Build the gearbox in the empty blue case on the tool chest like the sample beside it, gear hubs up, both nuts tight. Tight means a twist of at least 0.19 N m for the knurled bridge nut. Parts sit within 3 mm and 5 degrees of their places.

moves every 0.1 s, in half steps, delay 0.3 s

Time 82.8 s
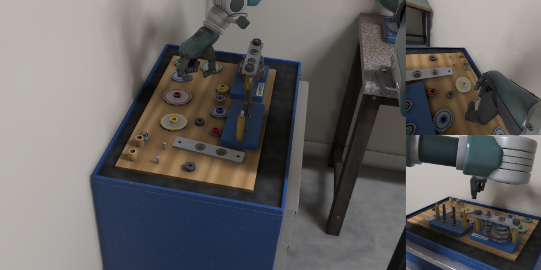C539 R502678530505599486410498455017t516524607i517569608m506543575r490540566l479539560e593621586

R469546536496498500500
R476550528498498500500
R485550519500498500500
R491542509e483518485
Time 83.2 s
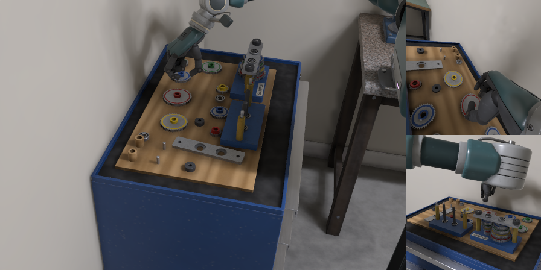C539 R493685541507598482412498453016t516525607i517569608m506543575r490540566l479539560e588625583

R498532502500500500500
R502520500
hold
hold
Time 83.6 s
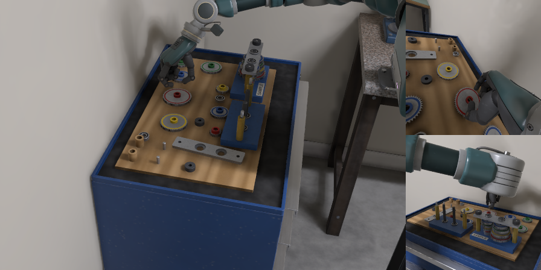C539 R488695546508598481412497452016t516525607i517569608m506543575r490540566l479539560e584631579

hold
hold
R498512496
R496524496
R498528496
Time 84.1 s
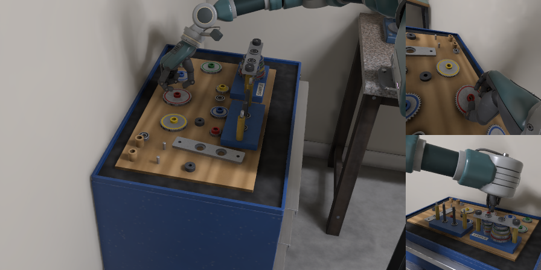C539 R488698547508598481412498453016t516525607i517569608m506543575r490540566l479539560e584632578

R500522498t501503499i500497500
R502514498t501505499i500495500
R502506496t501505500
Ri501495500
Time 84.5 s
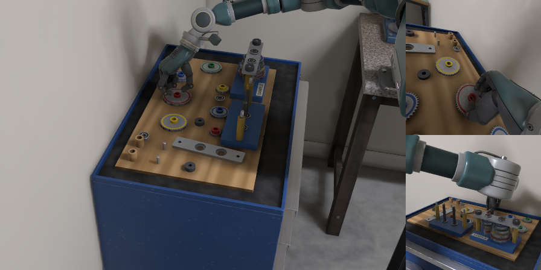C539 R488702547508598481412498453016t516525607i517569608m506543575r490540566l479539560e583634577

Rt500499500i501495500
Rt500496500i501495500
Rt500501499i500496498m500500499
Rt501512495i502490494m500500497r500500497l500500498
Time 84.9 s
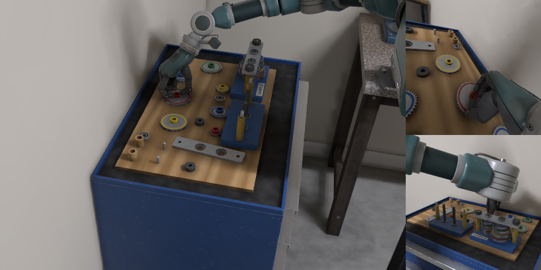C539 R487704547507598481412497453010t517529606i517565608m506543575r490540566l479539560e582635576

Rt502521490i503484489l501500497
Rt503521489i504482488m500500497r500500497
Rt503523488i504479487m500500497r500500497l501501497
R502498496i503479487m500500497r500500497
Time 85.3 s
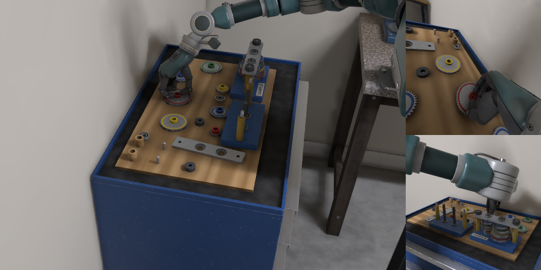C539 R487704546508598481412498453008t517529606i518561607m506543574r490540566l479539559e582635576

R502492498m500500497r500500497l500500498
R502482496m500500497r500500497l500500498
R513466491500500502500
R525454482500498502500m500500497r500501497l500501498
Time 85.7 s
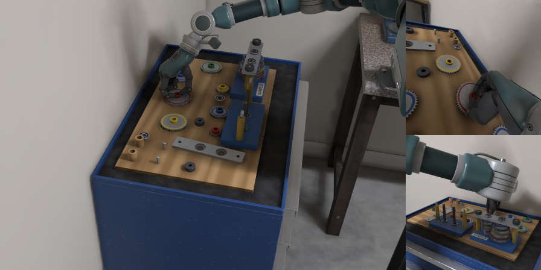C539 R488704546508598481412498452007t517531606i518562608m506543570r490540562l479540556e582635576

R546444471500494502500
R563440460500490500500i505479485m500500497l500501498e538468531
R573442453500488500500e544464531
R576444451500488500500m500501498r499501499e544468527
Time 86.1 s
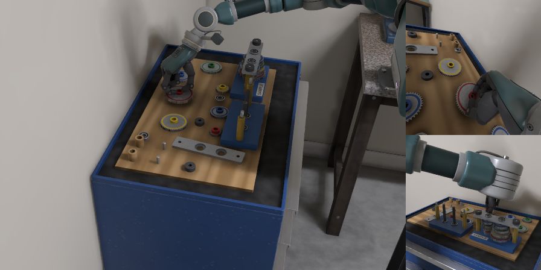C539 R490699545507598481412497452006t518531607i518561608m506543566r490540559l479540553e585632579

R578446449498488500500e545474523
R578446451498488498500e545474521
R575448453498488498500m500501500r500501499l500501499
R569450457500490500500
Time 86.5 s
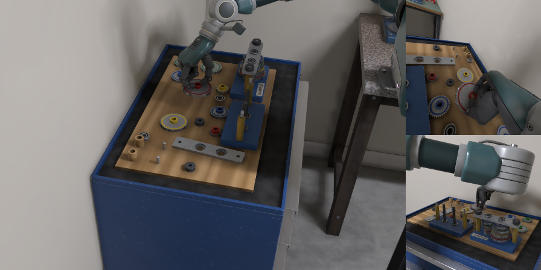C539 R504688537508598482416497445007t518531607i518561608m506544563r490541557l478541552e595625586

R555462464500492500500
R538474475500494500500
R519484485
hold
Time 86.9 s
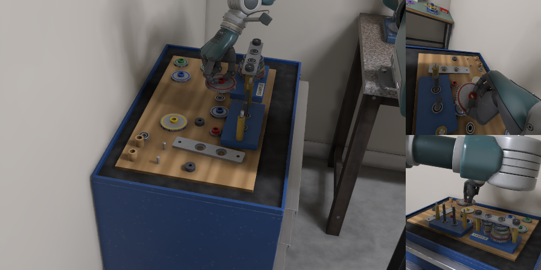C539 R519677527510598482421497439007t518531607i518561608m506545563r490542556l478542551e604620590

hold
hold
R517500491500498498500
R533502486
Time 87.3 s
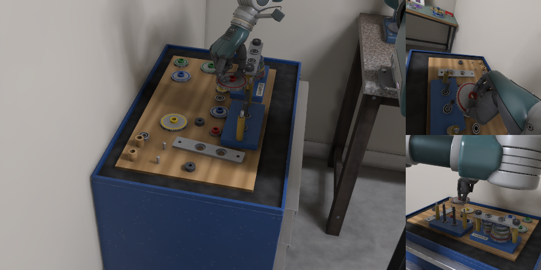C539 R524674524510598483423497437007t518531607i518561608m506545563r490542556l478542551e607619590

R547504483500500498500
R549504483500500496500
R539508487
R523512492
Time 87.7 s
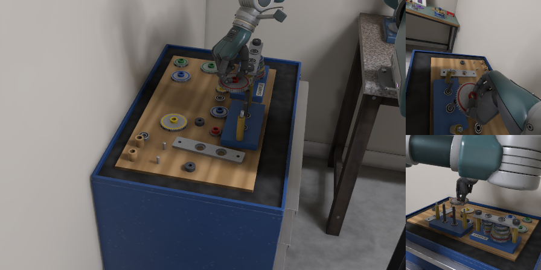C539 R527675523511598483423497436007t518531607i518561608m506545563r490542556l478542551e608619591

R510516495
R504516496
hold
R502500496
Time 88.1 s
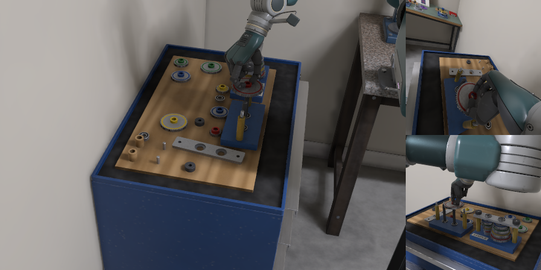C539 R535677521513598483423499436007t518531607i518561608m506545563r490542556l478542551e613618591

hold
hold
R502522498
R502548498
R502568498
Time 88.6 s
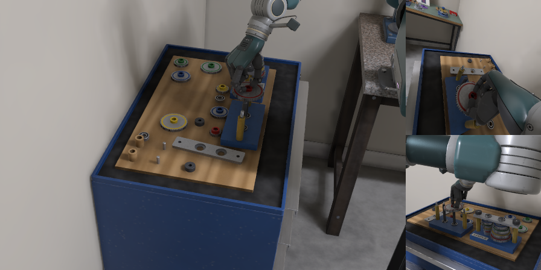C539 R535679521513598483423499436007t518531607i518561608m506545563r490542556l478542551e613619591

R502570498e488516495
R504560498
R502540496
R502518496
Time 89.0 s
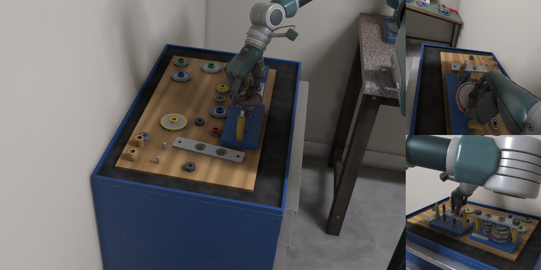C539 R535688521513598482423499436007t518531607i518561608m506545563r490542556l478542551e612622591

hold
hold
Rt501517491i504483489r500501500
Rt500506497i501494497
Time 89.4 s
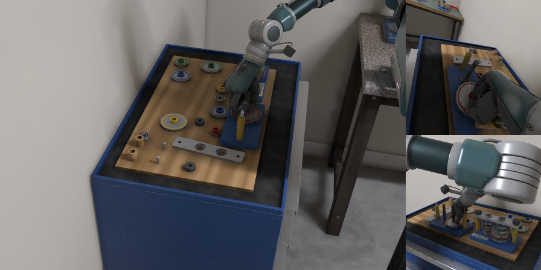C539 R535698521513598482423499436007t518531607i518561608m506545563r490542556l478542551e610625590

Rt500499500i500501500r500499500
Rt500498500r500499500
Rt501497500i500502500
Rt500497500i500502499
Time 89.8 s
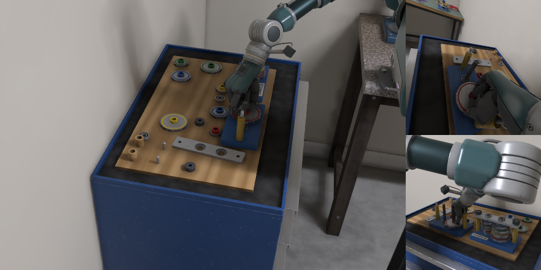C539 R535698521513598483423499436007t518531607i518562608m506545563r490543556l478542551e610624590

Rt499495500i499506500m500499502r500500501l500499501
Rt499498500i499505500m500499505r500498503
Rt500501500i500501500m500498507r500499506l501498505
R502486496t500500499i500501499m500499507l501499504
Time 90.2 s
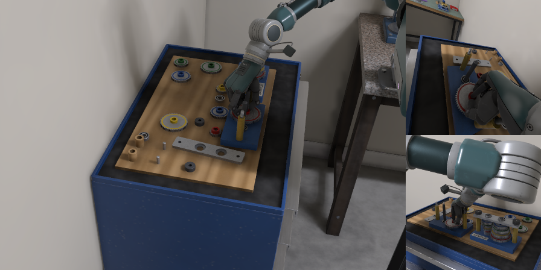C539 R535697521513598483423499436011t518528607i518564608m506545563r490542556l478542551e610624590

R502466496m500500506r500500503l501499506
R502442496r500500502
R502426496r500500502l500499504
R498414496500498500500m500500501r500500502l500500502
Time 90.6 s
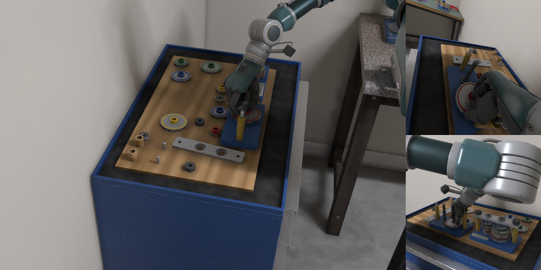C539 R535697521513598483423499436014t517526607i517567608m506543569r490540560l478540554e610624590

R495414492500494500500m500500501r500500502l500500501
R477444480500480500500r500500502
R454492463500460500500r500500502
R437536452500448502500e392532464
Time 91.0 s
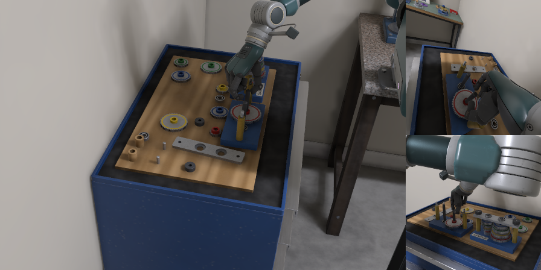C539 R535682521513598483423499436016t517526606i517569608m506544573r490540564l478539559e612620591

R433560449500444502500e385542450
R441570454500448502500
R453574459500456502500
R468566472500468504500
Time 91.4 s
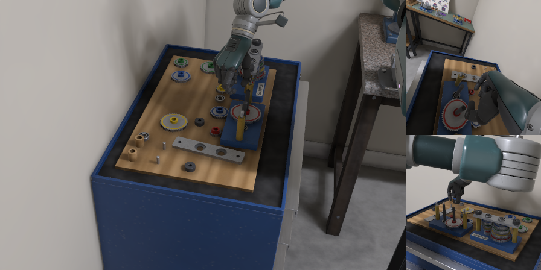C539 R527679515516598486441498419016t517525606i517569608m506544574r490540566l478539559e598622587

R485554485502482502500
R496532494502494502500
R500514498
R500502498500500502500
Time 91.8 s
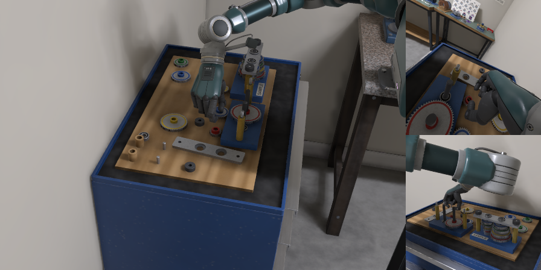C539 R517692508519598491468497405016t517525606i517569608m506544574r490540566l478539559e580632576

hold
hold
R502506496
R504520496
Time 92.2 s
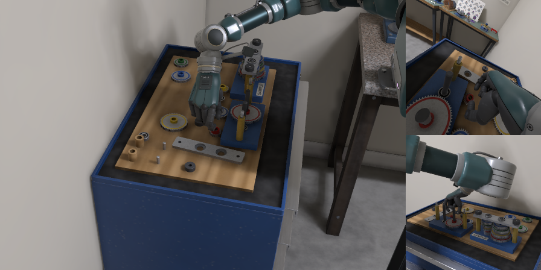C539 R515698507518598492473497404016t517525606i517569608m506544574r490540566l478539559e579635574

R504528496
R502528498
R502518498500500500500t500505500i500495500
R502510496
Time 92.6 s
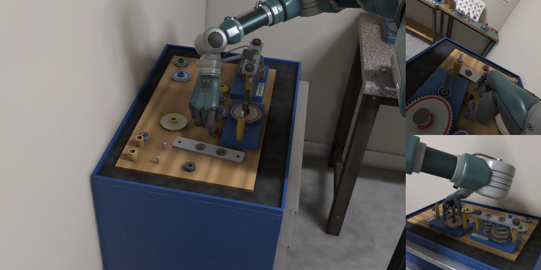C539 R515701506518598492473497404016t517525606i517569608m506544574r490540566l478539559e579635574

hold
Ri500495500
Rt500496500i501495500
Rt500497500i500499500
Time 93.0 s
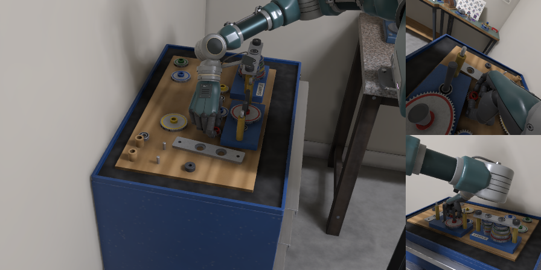C539 R515704506518598492472497404011t517529606i517565608m506544574r490540566l478539559e579638573

Rt501507497i502493496m500500499r500500498l501500499
Rt502517493i503486491m500500497r500500497l501500497
Rt502523489i504480487
Rt502521489m500500497r500500497
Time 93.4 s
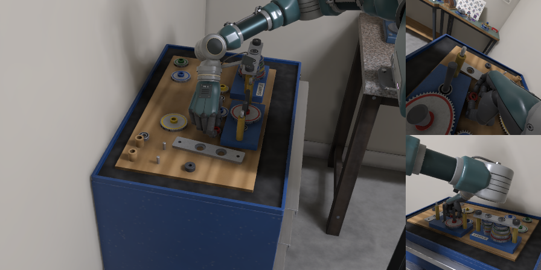C539 R515704506518598492472497404011t517527606i518562608m506544574r490540566l478539559e579638573

Rt502522488i503479486m500500497r500500497l500500498
Rm500500497l500500498
Ri504478486m500500497r500500497l500501498
Ri504478485m500500497r500500497l500501498
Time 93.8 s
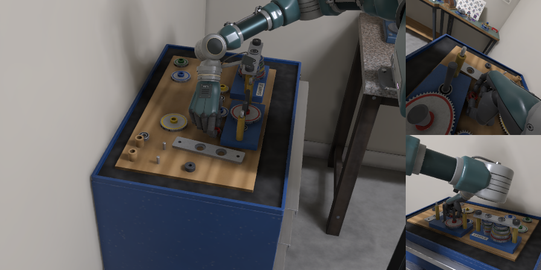C539 R515704506518598492472497404007t518531606i519562608m506544571r490540562l479539556e579638573

hold
Rm500500497r500501497l500501498
hold
hold
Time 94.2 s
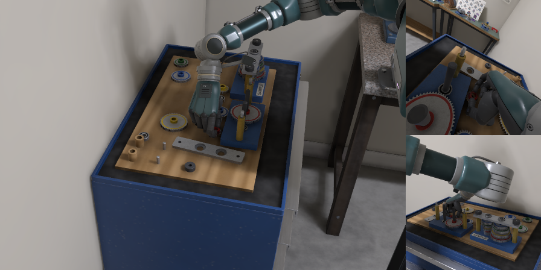C539 R515704506518598492472497404007t518531607i518562608m506544567r490540559l479540554e579638573

R502494498m500501498r499501499l500501499
R502484498
R504464498500504500500e503478512
R510444499500512500500r500502499
R522422500500526500500
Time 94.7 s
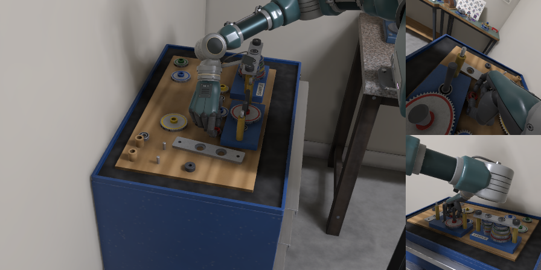C539 R515703507518598492472497404007t518531607i519562608m506544564r490541557l478542552e579638573

R534408502500544500500
R542404505500556500500
R546410505498560500500
R542434503498554500500e564454534
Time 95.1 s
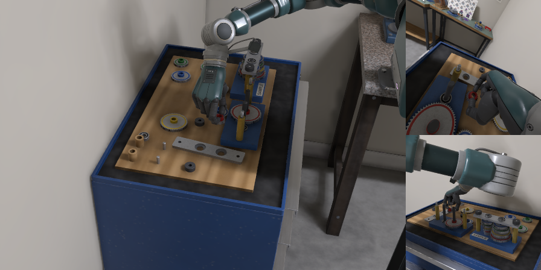C539 R518691507517598490460497408007t518531607i519562608m506545563r490543556l478542551e582632578

R530464500498542500500
R518486497498524498500
R506498498500510498500
R502500498
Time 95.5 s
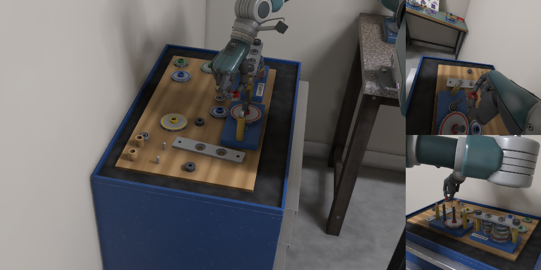C539 R527675508511598484428496431007t518531607i519562608m506545563r490543556l478542551e597621587

hold
hold
hold
hold
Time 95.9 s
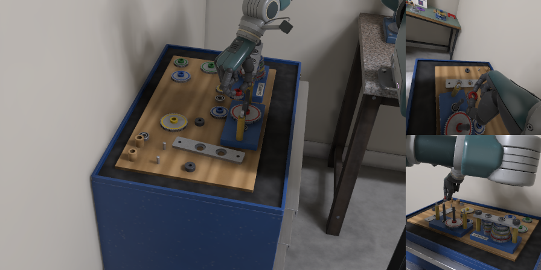C539 R528674508511598482423497436007t518531607i519562608m506545563r490543556l478542551e600619588

R502500498
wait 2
R504500496
R517504493502500498500
R529508490
R529512490504500498500
R521516491
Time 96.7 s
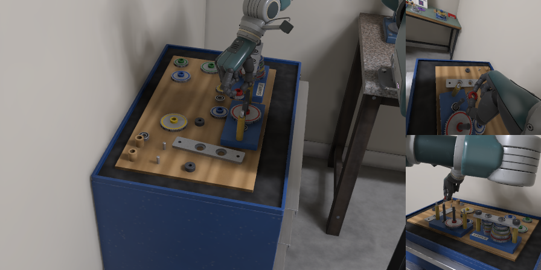C539 R528674508511598483423497436007t518531607i519562608m506545563r490543556l478542551e600619588

R511518493
R502518496
hold
hold
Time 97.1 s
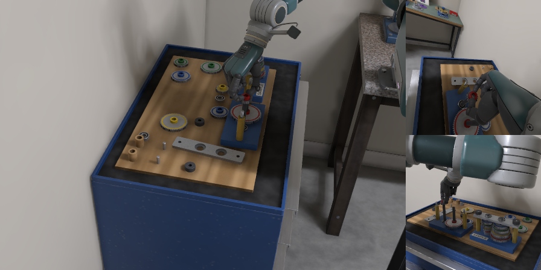C539 R533677507512598485423499436007t518531607i519562608m506545563r490543556l478542551e602620589

R502498496
hold
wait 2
R502524498
R502550498
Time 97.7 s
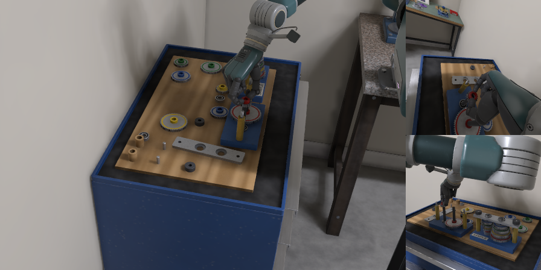C539 R533679507512598485423499436007t518531607i519562608m506545563r490543556l478542551e602621589

R504570498
R504574498
R504562496
R502542496
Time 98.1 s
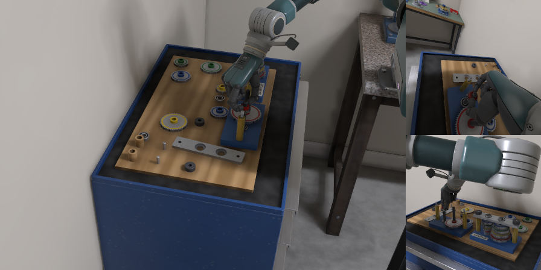C539 R533686507512598485423499436007t518531607i519562608m506545563r490543556l478542551e602623588

R502520498
Re496494500
hold
hold
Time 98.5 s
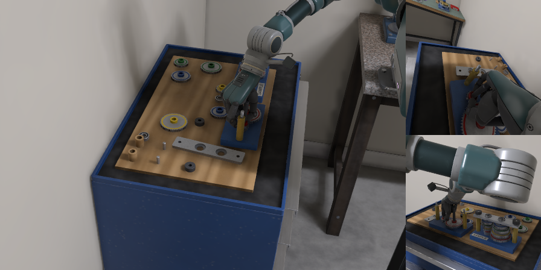C539 R533698507512598484423499436007t518531607i519562608m506545563r490543556l478542551e601628587

Rt502517492i503482490
Rt501506497i501493497
Rt500499500i500501500
R502498498t500498500
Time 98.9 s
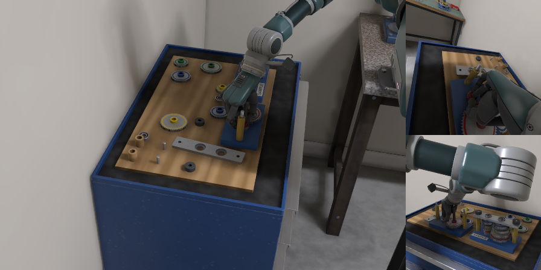C539 R533698507512598485423499436007t518531607i519562608m506545563r490543556l478542551e600627587

Rt500497500i500502500
R502498496t500497501i500502500
Rt499496500i499505500m500500502r500499501l500499501
R502492496i499504499m500499503r500499502
